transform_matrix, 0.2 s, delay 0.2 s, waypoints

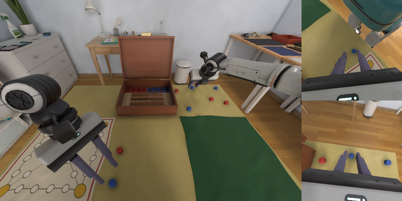R 749 -266 27, 57 1 -82, 1 -100 0, 34. L 262 127 66, -22 -33 -92, -84 54 1, 40. Base. Head 0 42. Camera 154 0 432, 74 0 -67, 0 -100 0
right matrix: 0.819 0.012 0.573 0.749 0.010 -1.000 0.006 -0.266 0.573 0.001 -0.819 0.027; gripper: 0.034
left matrix: -0.496 -0.840 -0.222 0.262 -0.770 0.543 -0.334 0.127 0.401 0.005 -0.916 0.066; gripper: 0.040
base: 0.000 0.000 0.000
head: -0.001 0.731

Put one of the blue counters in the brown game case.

right matrix: 0.818 0.014 0.575 0.751 0.013 -1.000 0.006 -0.266 0.575 0.002 -0.818 0.024
left matrix: -0.512 -0.826 -0.238 0.249 -0.749 0.564 -0.348 0.127 0.422 0.000 -0.907 0.061
head: 0.000 0.724
